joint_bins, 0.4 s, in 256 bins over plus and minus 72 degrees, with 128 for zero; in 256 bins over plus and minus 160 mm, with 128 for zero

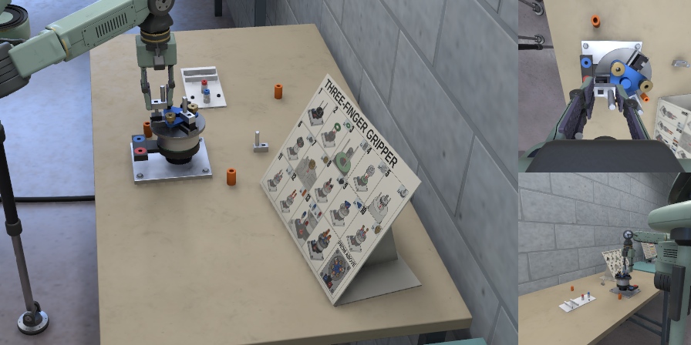R joints 76 111 -68 118 -61 98 123, 597 -72 178, 0 0 -100, 97 26 0, 34. Torso joints 619. Base. Camera 923 -1683 1139, -5 81 -58, 100 8 3

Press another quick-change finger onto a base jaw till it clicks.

129 127 127 130 126 126 128 52 128 128 128 128
